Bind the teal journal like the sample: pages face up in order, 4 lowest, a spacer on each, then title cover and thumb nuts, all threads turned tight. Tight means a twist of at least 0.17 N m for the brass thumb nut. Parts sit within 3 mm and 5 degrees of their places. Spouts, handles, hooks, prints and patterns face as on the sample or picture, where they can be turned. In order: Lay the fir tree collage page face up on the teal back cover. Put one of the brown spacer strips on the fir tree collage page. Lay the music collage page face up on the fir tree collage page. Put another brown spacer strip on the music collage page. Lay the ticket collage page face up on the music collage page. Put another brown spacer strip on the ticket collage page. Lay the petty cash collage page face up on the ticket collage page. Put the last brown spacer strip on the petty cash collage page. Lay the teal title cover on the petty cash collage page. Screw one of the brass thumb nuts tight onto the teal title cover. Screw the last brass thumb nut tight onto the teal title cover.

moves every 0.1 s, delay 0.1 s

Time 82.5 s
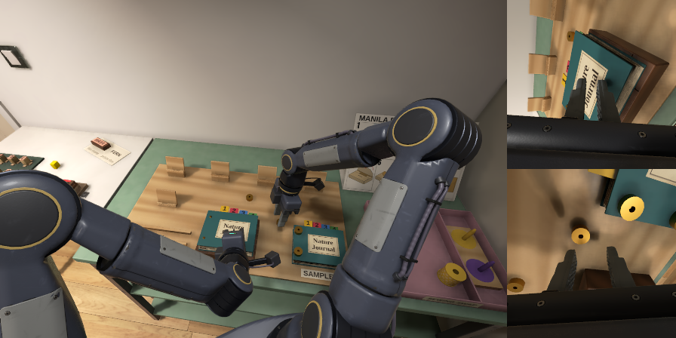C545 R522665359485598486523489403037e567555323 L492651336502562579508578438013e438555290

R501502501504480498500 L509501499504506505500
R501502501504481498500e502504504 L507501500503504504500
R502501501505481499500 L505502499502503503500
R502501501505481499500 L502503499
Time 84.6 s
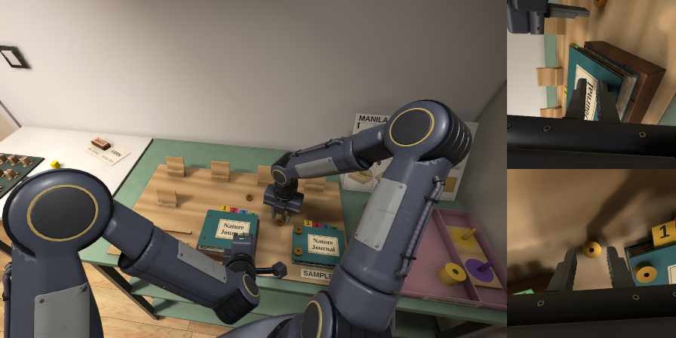C545 R524669363500600500593500464037e567557326 L496653337505557582497582443012e444559294

R500511499
R499510499
R499507499
R500503499
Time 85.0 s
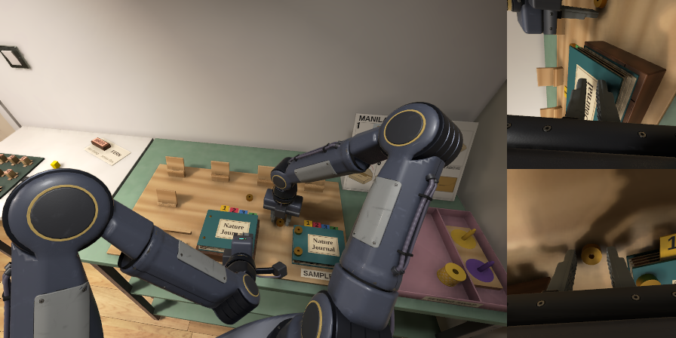C545 R524674363500600500595500470037e567560329 L496653337505557582497582443012e444559294

hold
hold
R499499499500500500485
hold
hold
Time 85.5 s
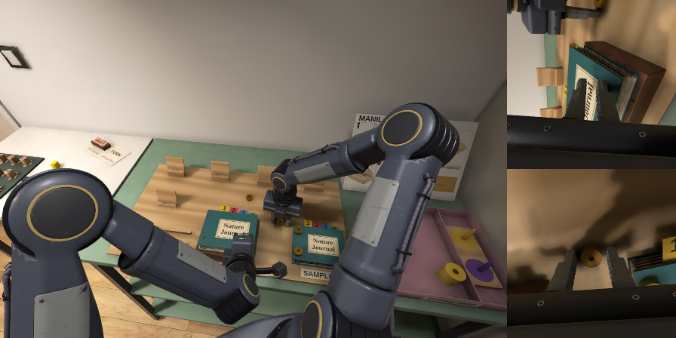C545 R524675363500600500595500470037e567560330 L496653337505557582497582443012e444559294

hold
hold
hold
R500496499500499500496
R500491499500498500500
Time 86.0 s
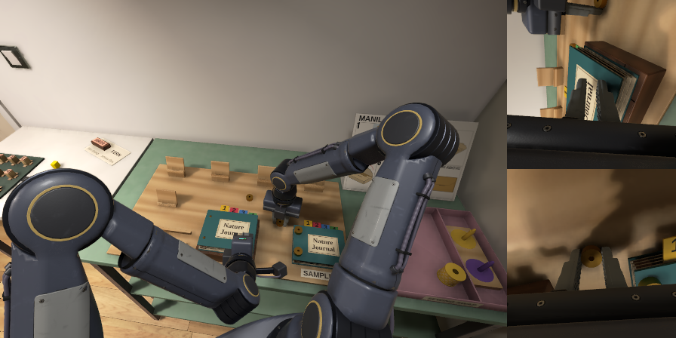C545 R524675362500600500595500470025e567560330 L496653337505557582497582443012e444559294

R500481499500495500500
R500472499500491500500
R499465499500486500500
R498462499500482500500
